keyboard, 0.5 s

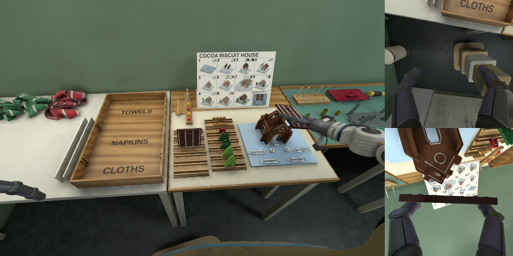R 407 483 479, -36 42 83, -91 -33 -24, 98, tips 0 -59 146, 0 56 147. L -390 359 106, 0 100 1, 97 0 26, 121, tips 0 69 146, 0 -69 147. Base. Camera 673, 0 76 65, 100 0 0

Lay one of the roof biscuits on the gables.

R> d48 f47 w46 k4 e7 j21 x15 L> w1 x1
